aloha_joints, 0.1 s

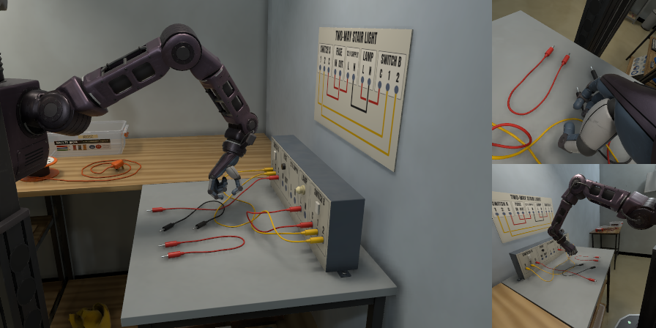R joints -21 126 -46 93 -32 64 34, 178 -527 879, -21 -33 -92, -41 88 -22, 12, tips 15 22 91, 15 57 92, 6 36 62, -8 33 55, -18 33 50. Torso joints 602. Base. Camera -782 -731 1309, 93 15 -32, 16 -99 0
[-0.375, 2.207, -0.807, 1.616, -0.553, 1.123, 0.592, 0.15, 0.015, 0.022, 0.091, 0.015, 0.057, 0.092, 0.006, 0.036, 0.062, -0.008, 0.033, 0.055, -0.018, 0.033, 0.050, 0.602, 0.000, 0.000, 0.000]

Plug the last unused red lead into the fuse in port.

[-0.284, 2.183, -0.972, 1.620, -0.411, 1.141, 0.667, 0.15, 0.015, 0.022, 0.091, 0.015, 0.057, 0.092, 0.005, 0.036, 0.062, -0.008, 0.033, 0.055, -0.018, 0.033, 0.049, 0.602, 0.000, 0.000, 0.000]
